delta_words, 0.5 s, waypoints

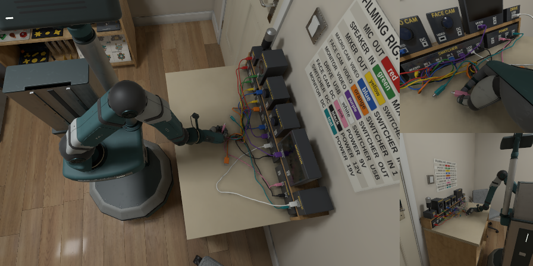R 144 983 425, 47 58 67, 82 0 -57, 0, tips 14 37 124, 16 57 125, 7 45 62. Base. Camera 996, 3 92 38, 100 -4 0

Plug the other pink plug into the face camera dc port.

R down 1 tipaway 0 open 2t500498500i500502500m500500500 B500500500
